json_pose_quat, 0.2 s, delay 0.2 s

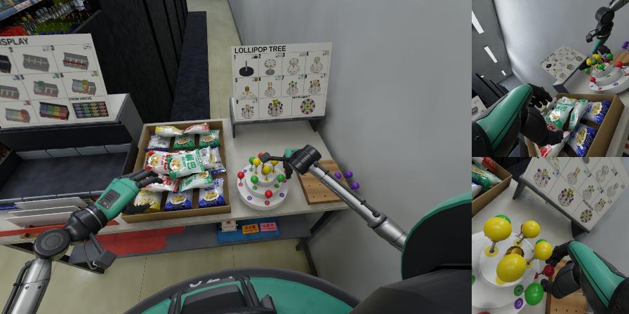R 440 -288 92, -2 -6 -100, 93 -36 0, 33, tips 15 23 124, 24 70 125, 6 71 125, -10 41 64, -21 39 59. L 388 161 187, 43 -36 -82, -62 54 -57, 64, tips 15 -7 124, 21 -86 125, 4 -86 125, -12 -87 121, -27 -89 109. Base. Camera 77 -16 676, 62 -13 -77, -21 -98 0
{"right": {"position": [0.440, -0.288, 0.092], "rotation": [0.017, 0.824, 0.566, -0.026], "gripper": 0.033, "thumb": [0.015, 0.023, 0.124], "index": [0.024, 0.070, 0.125], "middle": [0.006, 0.071, 0.125], "ring": [-0.010, 0.041, 0.064], "little": [-0.021, 0.039, 0.059]}, "left": {"position": [0.388, 0.161, 0.187], "rotation": [0.128, -0.398, 0.868, -0.267], "gripper": 0.064, "thumb": [0.015, -0.007, 0.124], "index": [0.021, -0.086, 0.125], "middle": [0.004, -0.086, 0.125], "ring": [-0.012, -0.087, 0.121], "little": [-0.027, -0.089, 0.109]}, "base": [0.000, 0.000, 0.000]}

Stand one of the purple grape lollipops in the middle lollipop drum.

{"right": {"position": [0.432, -0.329, 0.104], "rotation": [0.001, 0.829, 0.554, -0.078], "gripper": 0.034, "index": [0.024, 0.071, 0.125], "ring": [-0.010, 0.040, 0.066], "little": [-0.021, 0.039, 0.060]}, "left": {"position": [0.387, 0.161, 0.187], "gripper": 0.063, "thumb": [0.016, -0.008, 0.124], "index": [0.021, -0.087, 0.125], "middle": [0.003, -0.086, 0.125]}}
